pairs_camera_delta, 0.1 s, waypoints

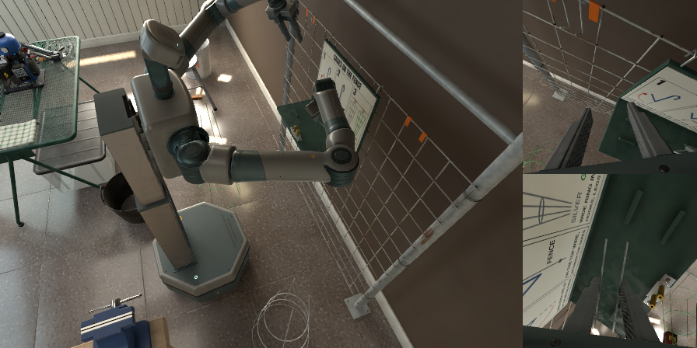R 256 -255 1318, 13 18 97, -78 62 -2, 31. L 146 -605 1332, 44 41 80, 73 35 -58, 55. Base. Camera 1959, 1 -61 -80

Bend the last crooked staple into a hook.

R: position x=-30 y=-48 z=-14 rotation rx=+21.3 ry=-4.1 rz=+10.7 grip=-10 | L: position x=+10 y=+78 z=-47 rotation rx=-10.2 ry=-14.8 rz=-13.9 | base forward=+0 left=+0 turn_left=+0.0
